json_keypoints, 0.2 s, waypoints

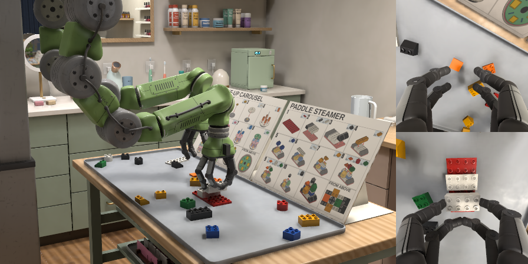R 442 -185 877, 0 0 -100, 100 2 0, 56, tips 18 -34 146, 18 38 146, -18 5 139, -18 -5 139. L 508 59 901, 0 0 -100, 42 -91 0, 43, tips 18 29 147, 18 -30 146, -18 -30 147, -18 30 147. Base. Camera -285 -1401 1348, 47 86 -21, 88 -48 0
{"right": {"points": [441.9, -185.3, 996.6, 403.7, -186.1, 876.7, 479.9, -184.5, 876.6], "thumb": [18.4, -34.5, 145.8], "index": [18.4, 37.8, 146.3], "middle": [-18.4, 4.9, 139.2], "ring": [-18.4, -4.9, 139.2]}, "left": {"points": [508.9, 59.3, 1020.5, 521.5, 30.0, 900.6, 495.3, 87.5, 900.4], "thumb": [18.5, 29.5, 146.9], "index": [18.4, -29.6, 146.1], "middle": [-18.4, -29.6, 147.0], "ring": [-18.4, 30.2, 147.0]}, "base": [0.0, 0.0, 0.000]}

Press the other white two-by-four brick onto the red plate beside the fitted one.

{"right": {"points": [441.9, -185.2, 987.7, 411.0, -185.7, 867.7, 472.7, -184.4, 867.7], "thumb": [18.4, 5.6, 130.0], "index": [18.4, -18.3, 119.3], "middle": [-18.4, -19.1, 123.9], "ring": [-18.4, 19.1, 123.9]}, "left": {"points": [508.9, 59.1, 1020.6, 521.5, 29.8, 900.6, 495.2, 87.4, 900.5], "index": [18.4, -29.7, 146.1], "middle": [-18.4, -29.5, 147.0], "ring": [-18.4, 30.1, 147.0]}}
